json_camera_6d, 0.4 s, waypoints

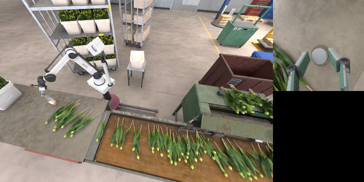R -1285 42 1339, -46 71 53, -51 -70 50, 43. Base. Camera 1149, 2 -59 -80
{"arm": {"position": [-1.285, 0.042, 1.339], "rotation": [-0.729, 0.046, -0.683, -0.510, -0.700, 0.499], "gripper": 0.043}, "base": [0.000, 0.000, 0.000]}

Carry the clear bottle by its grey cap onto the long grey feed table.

{"arm": {"position": [-1.282, 0.038, 1.335], "rotation": [-0.731, 0.049, -0.681, -0.511, -0.701, 0.498], "gripper": 0.080}, "base": [0.000, 0.000, 0.000]}
